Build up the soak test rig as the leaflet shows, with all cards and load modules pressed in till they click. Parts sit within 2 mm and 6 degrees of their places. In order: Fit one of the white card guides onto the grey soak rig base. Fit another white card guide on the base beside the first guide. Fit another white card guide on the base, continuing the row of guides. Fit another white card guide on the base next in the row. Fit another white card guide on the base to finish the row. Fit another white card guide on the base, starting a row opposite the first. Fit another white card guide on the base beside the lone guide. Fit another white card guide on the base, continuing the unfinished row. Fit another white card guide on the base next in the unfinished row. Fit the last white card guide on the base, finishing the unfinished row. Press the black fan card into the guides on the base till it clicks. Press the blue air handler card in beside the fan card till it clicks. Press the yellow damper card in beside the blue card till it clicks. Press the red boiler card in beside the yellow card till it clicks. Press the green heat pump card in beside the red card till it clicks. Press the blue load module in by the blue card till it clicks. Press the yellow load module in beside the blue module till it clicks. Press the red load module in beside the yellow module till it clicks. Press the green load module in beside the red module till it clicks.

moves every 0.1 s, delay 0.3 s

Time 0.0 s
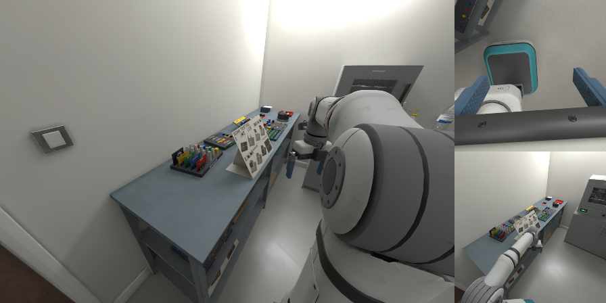C529 R569584360500600499599500516110e535519274

hold
R500498500
R500494500e500495500
R500489500e500488500
R500484500e500482500
R500480500e500479500
R500475500e500478500
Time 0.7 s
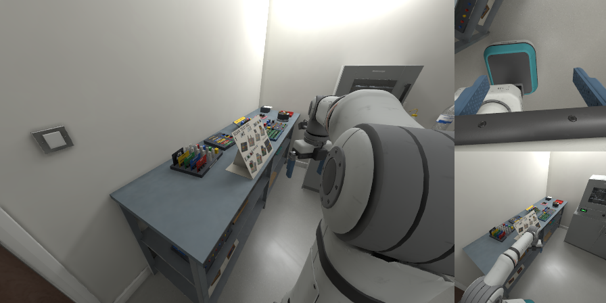C529 R569584360500600499599500516110e535519274

R500472500e500478500
R500474500e500478500
R500478500e500478500
R500479500e500478500
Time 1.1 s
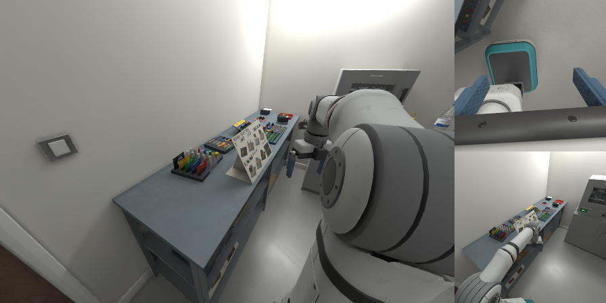C529 R569582360500600499599500516110e535519274

R500478500e500478500
R500477500e500478500
R500478500e500478500
R500479500e500478500
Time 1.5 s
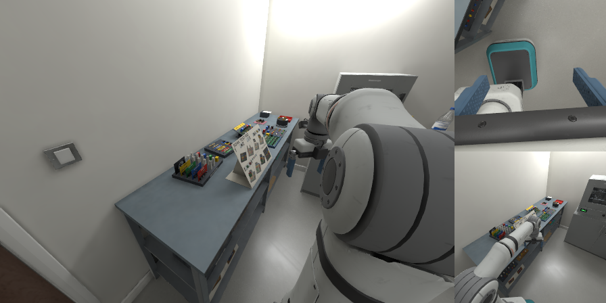C529 R569582360500600499599500516110e535520274

R500479500e500478500
R500479500e500478500
R500478500e500478500
R500477500e500478500
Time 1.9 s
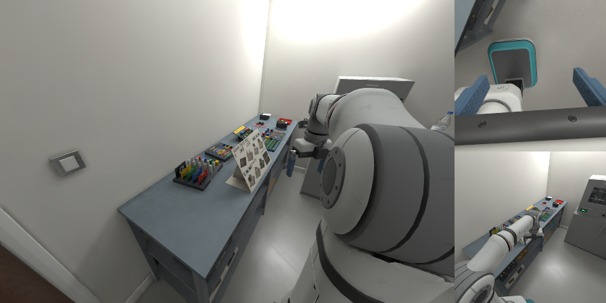C529 R569582360500600499599500516110e535520274

R500477500e500478500
R500478500e500478500
R500479500e500478500
R500478500e500478500
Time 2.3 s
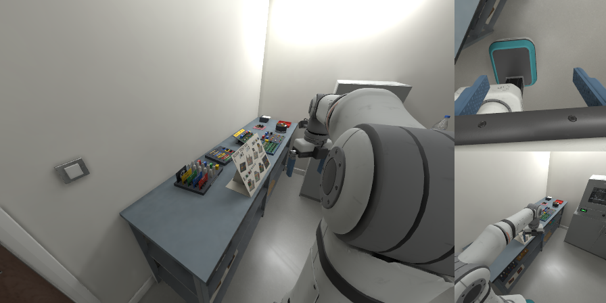C529 R569582360500600499599500516110e535520274

R500480500e500478500
R500484500e500478500
R500489500e500483500
hold
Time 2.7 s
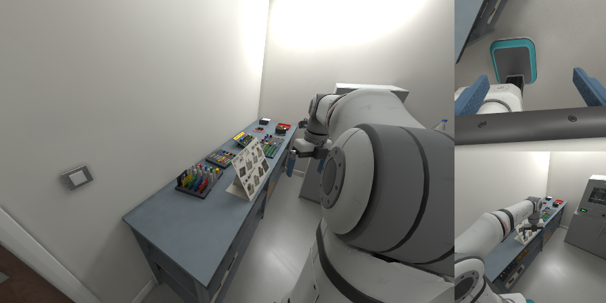C529 R569582360500600499599500516110e535519274

hold
hold
hold
hold
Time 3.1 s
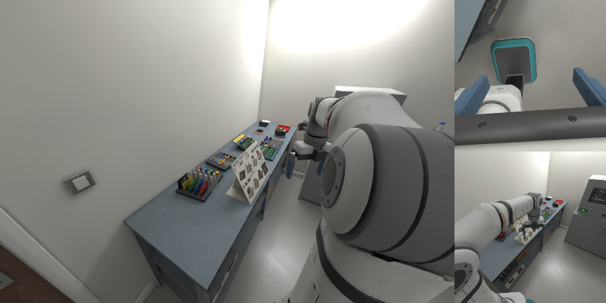C529 R569584360500600499599500516110e535519274

B500500498
R500499500 B501500492
B502500481
B503500466
R501500500 B504500451
B505500438
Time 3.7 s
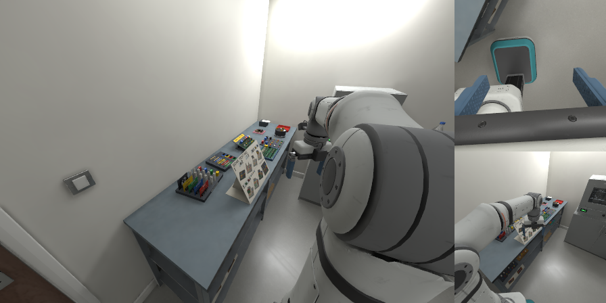C529 R569584360500600499599500516110e535519275

B506499424
R501500500 B507499411
B508499401
B508498394
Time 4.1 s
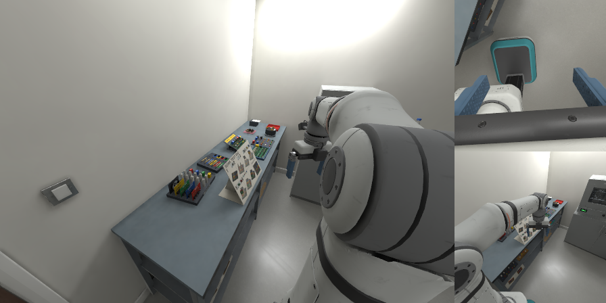C529 R570584360500600499599500516110e535519275

R500500499500501500500 B509498387
R501500500 B509497384
B508497383
B509495385
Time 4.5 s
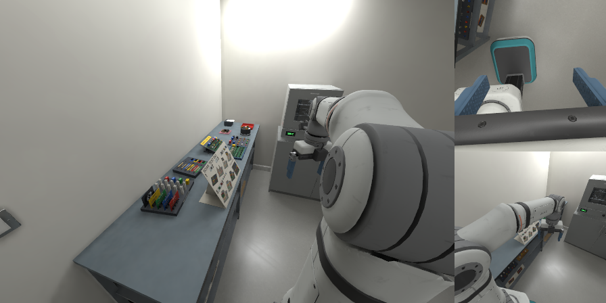C529 R570584360500600499599500516110e535519275

B508494391
B506496399
B505494406
B507491421
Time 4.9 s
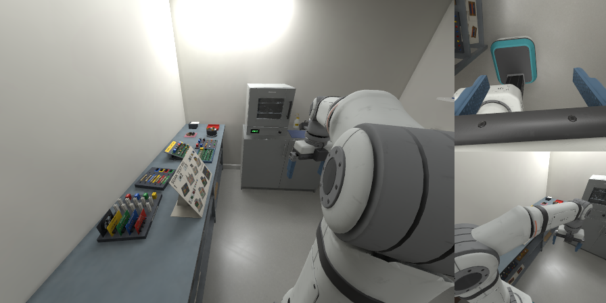C529 R570584360500600499599500515110e535519275

B505492433
R499500501 B502494446
B501492459
R500500500500499500500 B500490474
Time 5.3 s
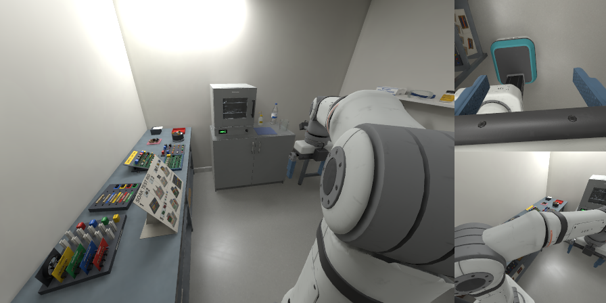C529 R570584360500600499599500515110e535519274

B500490483
R498499499 B503490488
R498499500 B508490493
B512490497
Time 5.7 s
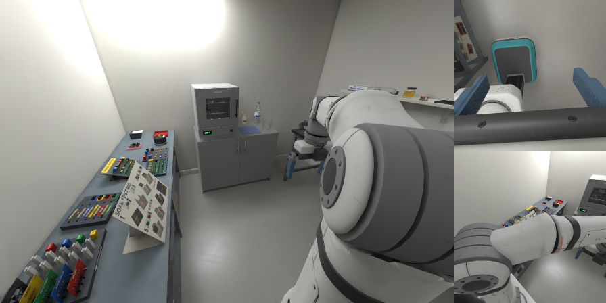C529 R570584360500600499599500516110e534519274

B517491502
B522491507
B527491512
R500501502 B530492515
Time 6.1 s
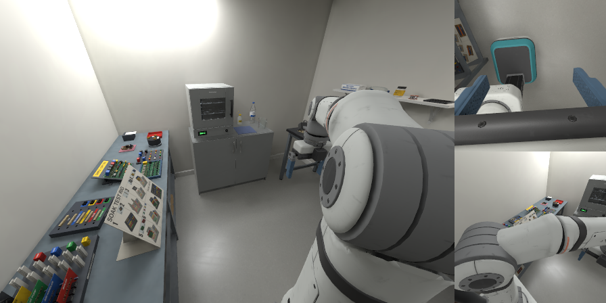C529 R569584360500600499599500516110e535519274

B534493517
B538494518
B541494518
B544495518
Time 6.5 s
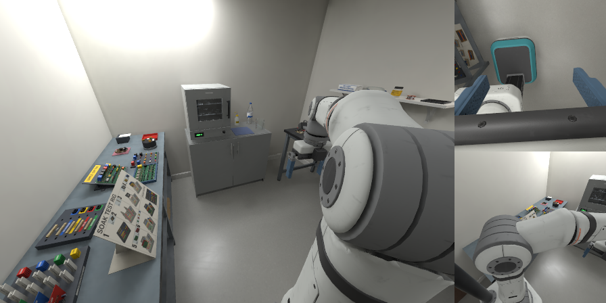C529 R569584360500600499599500516110e535519275

B547495518
B550496518
B552497518
B554498518
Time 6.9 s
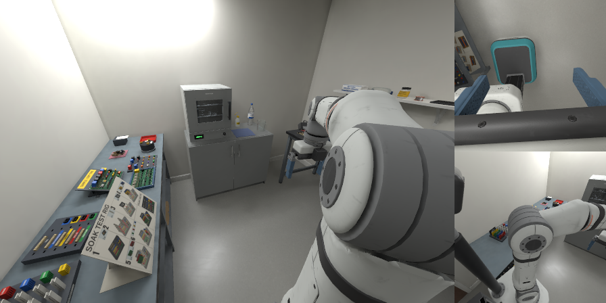C529 R569584360500600499599500516110e535519275

B555498518
B556499518
B557500518
B558501518
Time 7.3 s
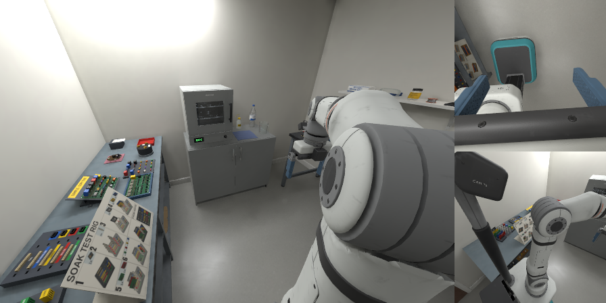C529 R569584360500600499599500516110e535519275

B557501517
B557502516
B556502515
B555503513
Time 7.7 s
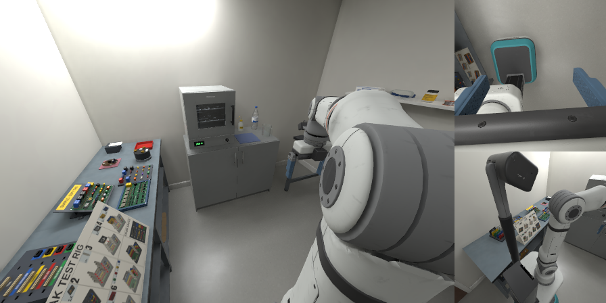C529 R569584360500600499599500516110e535519277

B554503510
B552503508
B550504506
B547504504
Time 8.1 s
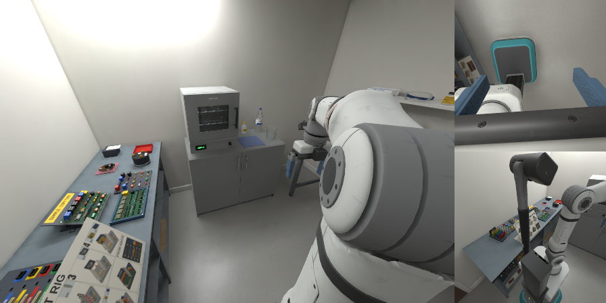C529 R569584360500600499599500516110e535519274

B545504500
B541504497
B538504495
B535504493
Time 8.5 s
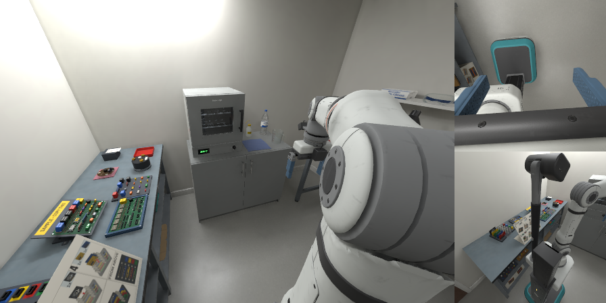C529 R569584360500600499599500516110e535519277

B531504491
B527504490
B522504489
B518504488
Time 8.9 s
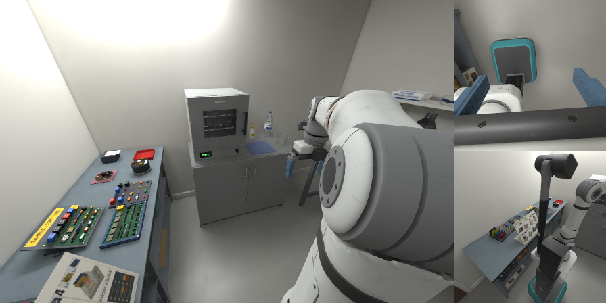C529 R569584360500600499599500516110e535519274

B514504488
B509503489
B504503489
B502503492
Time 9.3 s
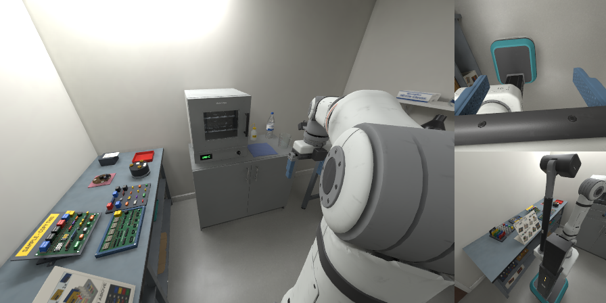C529 R569584360500600499599500516110e535519274

B501503498
B502503506
B503503516
R500500500 B505503529
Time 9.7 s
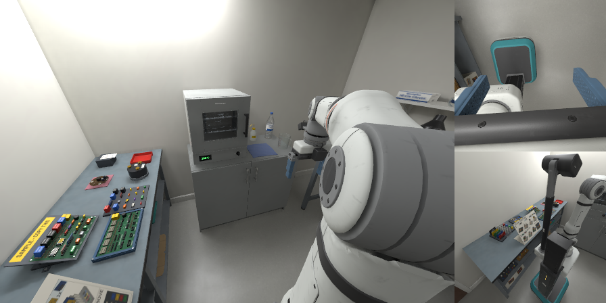C529 R569584360500600499599500516110e535519275

R499500500 B506503540
B508503550
B509503555
R500500500 B510504563
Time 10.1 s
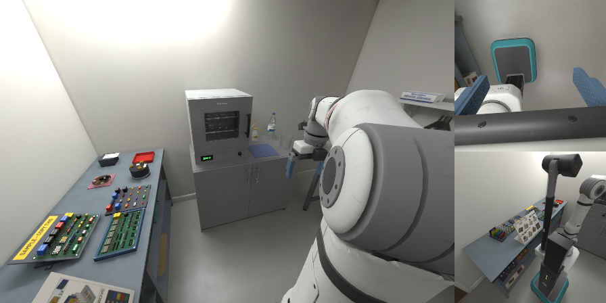C529 R569584360500600499599500516110e535519275

B511504569
R499500500 B512504574
B512505579
B513505586
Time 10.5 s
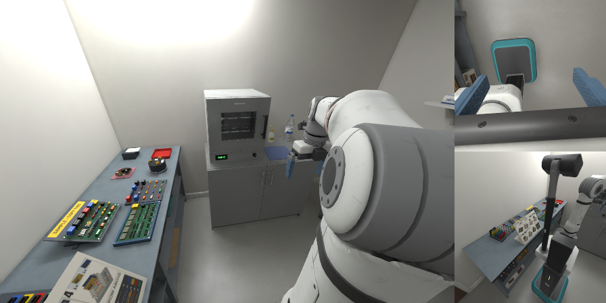C529 R569584360500600499599500516110e535519275

B514506592
B516507595
R498500501 B516507598
B517507602
